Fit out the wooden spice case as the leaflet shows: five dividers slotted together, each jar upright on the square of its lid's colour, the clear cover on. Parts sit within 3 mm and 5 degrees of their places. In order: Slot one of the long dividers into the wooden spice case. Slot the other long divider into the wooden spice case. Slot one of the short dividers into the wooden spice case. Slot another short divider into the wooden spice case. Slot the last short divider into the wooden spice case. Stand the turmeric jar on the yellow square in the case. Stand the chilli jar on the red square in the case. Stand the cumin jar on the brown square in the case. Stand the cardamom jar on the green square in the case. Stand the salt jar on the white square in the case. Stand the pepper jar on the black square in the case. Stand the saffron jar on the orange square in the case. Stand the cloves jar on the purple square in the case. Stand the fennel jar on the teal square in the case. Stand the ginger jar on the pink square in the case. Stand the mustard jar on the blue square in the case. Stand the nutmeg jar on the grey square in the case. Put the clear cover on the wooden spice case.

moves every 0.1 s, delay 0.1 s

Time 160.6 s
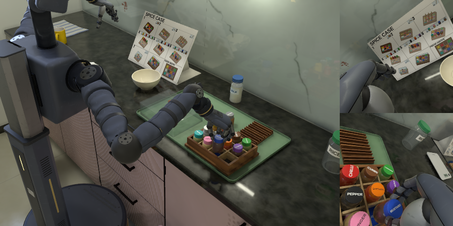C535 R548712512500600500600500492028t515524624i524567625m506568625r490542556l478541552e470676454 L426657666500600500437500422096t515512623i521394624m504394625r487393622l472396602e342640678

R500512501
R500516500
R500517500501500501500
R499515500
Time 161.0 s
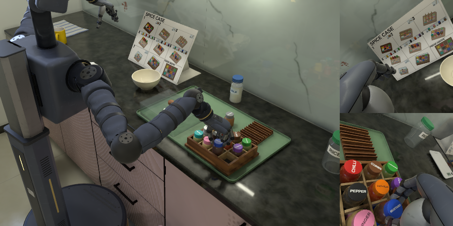C535 R548718513500600500600500492028t515524624i524567625m506568625r490542556l478541552e469676454 L426657666500600500437500422096t515512623i521394624m504394625r487393622l472396602e342640678

R499510500
R500506500e499504500
hold
R500500500
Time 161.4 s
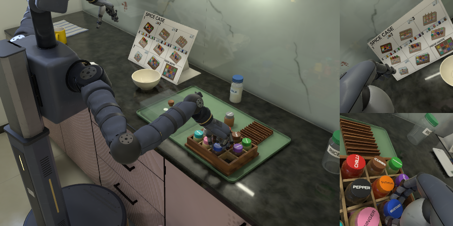C535 R548722513499600501600501492028t515524624i524567625m506568625r490542556l478541552e469677454 L426657666500600500437500422096t515512623i521394624m504394625r487393622l472396602e342641678

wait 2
Rt500508498i499496499m500496498
R500500500500499500500t500499500i500499500m500499500
Rt500499500i500502500m500501500
R500499500500501500500t500498500i500503500m500503500
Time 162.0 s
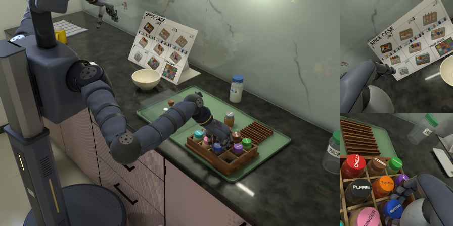C535 R548722513499600501600501493030t515523624i524567625m506568625r490542556l478541552e469677454 L426657666500600500437500422096t515512623i521394624m504394625r487393622l472396602e342641678

R500492500t500497500i500504500m500504500
R500485501t500493500i500508500m500509500r500499502l500500502
R501482505500499500500i500508500r501497503l500499504
R503482511500497500500r500499506l500499503
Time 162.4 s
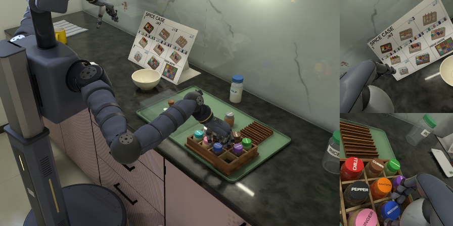C535 R548719513499600501600501492039t515519624i524573625m506573625r490542557l478541552e469676454 L426657666500600500437500422096t515512623i521394624m504394625r487393622l472396602e342641678

R508486524499495500500r500500504l501498503
R514492538500493500500m501501500r500500503l501499503
R516497547500492500500r500500502l501499503e536488522
R517498551500491500500r500500502e537487526
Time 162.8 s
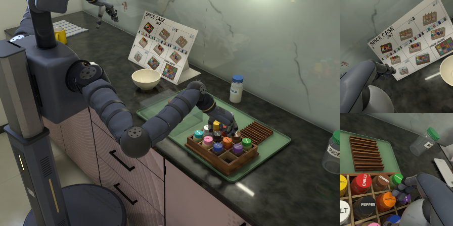C535 R552713523499600500600501499049t515515624i524578625m506578625r490540562l479539557e478673459 L425657665500600500437500422096t515512623i521394624m504394625r487393622l472396602e342641678

R517499551500491499500r500500502l500500502e536483529
R516501550500491499500r500500502e534481531
R516503551500491500500
R517504550501491500500
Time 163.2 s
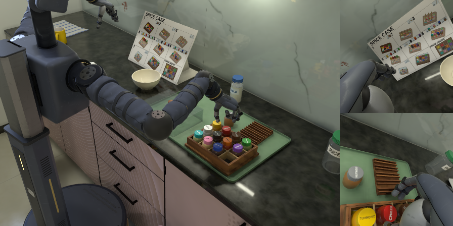C535 R560713545500600500599500513049t515515624i524578625m507579625r490540565l478539559e495665472 L426657666500600500437500422096t515512623i521394624m504394625r487393622l472396602e342640678

R515506545501492499500
R513508539500493499500
R509509526500495499500
R504509514501496500500
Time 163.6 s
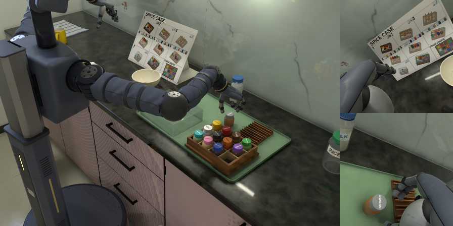C535 R566715566500600499597500525049t515515624i524578625m507579625r490540566l478539559e506659488 L426657666500600500437500422096t515512623i521394624m504394625r487393622l472396602e342640678

R502505505501498500500
hold
hold
hold
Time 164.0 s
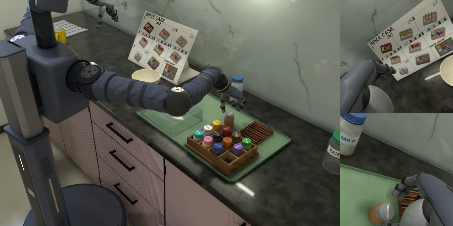C535 R568718570500600500596500529049t515515624i524578625m507579625r490540566l478539559e508658491 L426657666500600500437500422096t515512623i521394624m504394625r487393622l472396602e342640678

R499507501t500504500i500496500m500496500
R499514501t500505500i500495500m500495500
R499516500t500505500m500495500
R499513500t500504500i500496500m500495500
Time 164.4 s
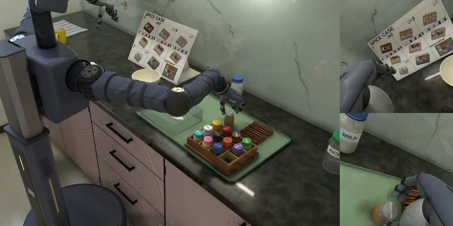C535 R568722570500600500596500529041t515518624i524574625m507575625r490540566l478539559e508659491 L426657666500600500437500422096t515512623i521394624m504394625r487393622l472396602e342640678

R500508500t500503500i500496500m500495500
R500503500t500503500i500496500m500495500
Rt500503500i500496500m500495500
Rt500504500i500496500m500495500
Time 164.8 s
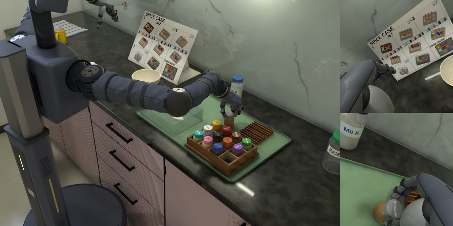C535 R567725570500600500596500529033t515522624i524569625m507569625r490540566l478539559e508659492 L426657666500600500437500422096t515512623i521394624m504394625r487393622l472396602e342640678

R500500500t500499500i500496500m499500500
Rt500501500i499500500m500499499
Rt500508498i499498499m500496498r500500499l501500499
R499499500t501515497i499496499m500493498r500500497l501500497
R500494500t501513497
R500486499500501500500t501512498i500495499r500500497l501500497
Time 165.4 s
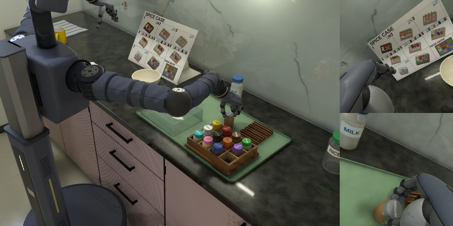C535 R567725570500600500596500529029t515523624i523568625m506567625r490540564l479539558e508659492 L426657666500600500437500422096t515512623i521394624m504394625r487393622l472396602e342640678

R499476494500503500500i500494499m500493498r500500497l501501497
R497468487500504500500
R496466475500505500500t501512497m500492497r500500497l500500498
R495469465500506500500t501514497i499494498l500500498
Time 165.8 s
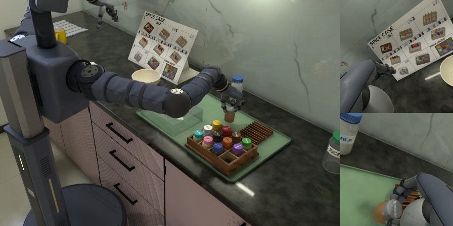C535 R567715567500600500597500525029t515523624i524567625m507567626r490540560l479540554e507659488 L426657666500600500437500422096t515512623i521394624m504394625r487393622l472396602e342640678

R494475458499507500500t501516496i499493498m499491497r500501497
R493481455499507500500t501517496l500501498
R492486453500506500500e476516472
R492490452500506500500r499501499l500501499e476520475
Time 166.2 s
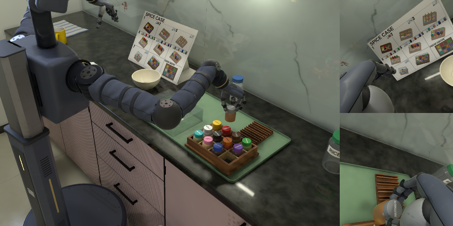C535 R564704550500600500599500515028t515524624i524567625m506567625r491541557l479540552e498662476 L426657666500600500437500422096t515512623i521394624m504394625r487393622l472396602e342640678

R493493452500507500500
R493496452500507501500
R492500451499506501500r500502499l500501499
R492502452499506500500e472519482
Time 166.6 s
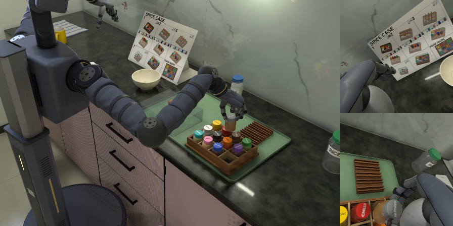C535 R561701528500600501600500505028t515524624i524567625m506567625r490541557l478541551e487671465 L426657666500600500437500422096t515512623i521394624m504394625r487393622l472396602e342640678

R493505453499507500500
R493510457500506500500
R495516469500504500500
R497519482499503500500
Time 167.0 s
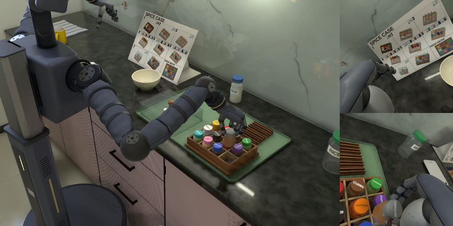C535 R558703507500600500600500495028t515524624i524567625m506567625r490543556l478542550e474678457 L426657666500600500437500422096t515512623i521394624m504394625r487393622l472396602e342640678

R499518492499502500500
R500514498
R500508500
hold
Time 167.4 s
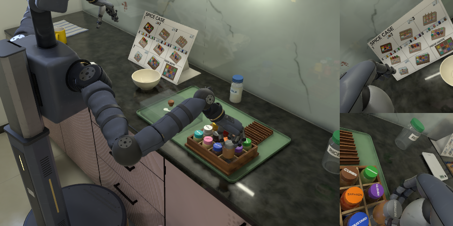C535 R557711502500600500600500493028t515524624i524567625m506567625r490543556l478542550e470679455 L426657666500600500437500422096t515512623i521394624m504394625r487393622l472396602e342640678

hold
hold
R500503501500500501500e501504501
R501506501
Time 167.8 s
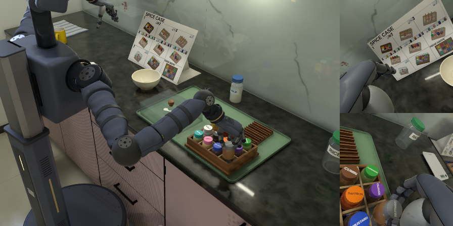C535 R557712502500600500600500492028t515524624i524567625m506567625r490543556l478542550e470679455 L426657666500600500437500422096t515512623i521394624m504394625r487393622l472396602e342640678

R501511501
R500516500
R499517499
R500515500
